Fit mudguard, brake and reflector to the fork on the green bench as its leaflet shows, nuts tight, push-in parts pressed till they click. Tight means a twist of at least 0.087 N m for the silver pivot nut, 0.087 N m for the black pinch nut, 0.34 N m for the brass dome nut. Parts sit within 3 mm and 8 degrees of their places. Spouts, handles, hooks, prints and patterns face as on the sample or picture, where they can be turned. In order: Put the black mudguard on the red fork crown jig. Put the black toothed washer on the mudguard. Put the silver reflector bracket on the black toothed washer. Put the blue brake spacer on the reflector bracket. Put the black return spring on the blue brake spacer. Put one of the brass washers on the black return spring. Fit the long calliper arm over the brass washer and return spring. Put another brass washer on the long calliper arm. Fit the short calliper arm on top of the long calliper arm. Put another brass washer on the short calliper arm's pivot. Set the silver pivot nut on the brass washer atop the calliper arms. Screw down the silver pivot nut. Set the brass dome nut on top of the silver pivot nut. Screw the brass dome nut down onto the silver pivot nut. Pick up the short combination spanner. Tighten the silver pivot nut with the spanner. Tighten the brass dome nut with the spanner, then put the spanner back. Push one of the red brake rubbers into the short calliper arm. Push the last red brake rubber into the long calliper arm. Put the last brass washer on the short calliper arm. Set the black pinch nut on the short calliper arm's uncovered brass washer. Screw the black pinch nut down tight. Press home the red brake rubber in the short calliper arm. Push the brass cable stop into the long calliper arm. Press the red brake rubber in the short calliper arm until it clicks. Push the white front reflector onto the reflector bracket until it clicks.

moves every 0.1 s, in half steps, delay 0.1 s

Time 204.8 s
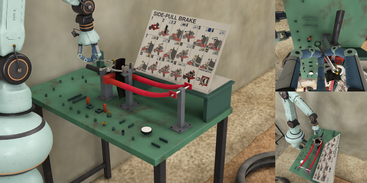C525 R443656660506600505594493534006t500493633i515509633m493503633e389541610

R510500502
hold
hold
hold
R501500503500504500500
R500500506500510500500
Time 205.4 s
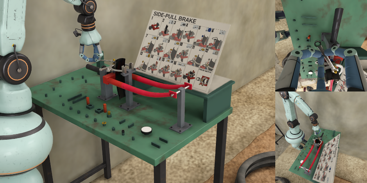C525 R445656660506600504594493534006t500492633i515509633m493503633e390542611

R500500511500514500500
R500500513500514500500
R500500511500514500500
R502500511500514500500
R504500512500514500500
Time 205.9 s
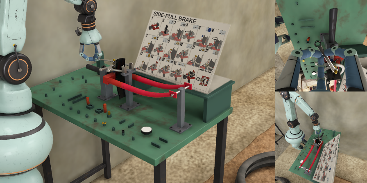C525 R445656662506600504597493523006t500493633i515509633m493503633e391542612

R504500512500514500500
R502500511501514498500
R503500510501514498500
R505500510500514500500
R505500510500514500500
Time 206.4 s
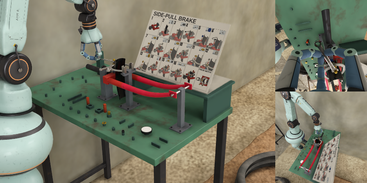C525 R446656665507600503599493510006t500493633i515509633m493503633e392543614

R505500510500514500500
R505500510500516500500
R504500508500512500500
hold
hold
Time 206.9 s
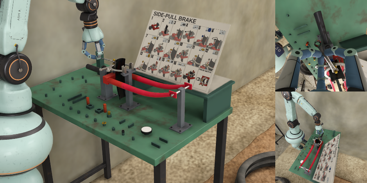C525 R447656668507600502600493497006t500493633i515509633m493503633e394543616

R500498500
hold
R501500503500502500500
R502500505500506500500
R504500508500512500500
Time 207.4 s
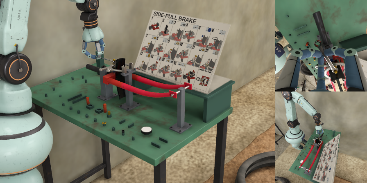C525 R448656668507600502600493496006t500493633i515509633m493503633e394543616

R505500508500514500500
R507500511500514500500
R507500511500514500500
R507500509500514500500
R507500509500514500500
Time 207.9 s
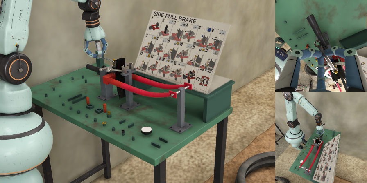C525 R449656671507600501598493483006t500493633i515509633m493503633e396544618

R507500509500514500500
R507500509500514500500
R507500509501514498500
R507500509501514498500
R508500507500516500500
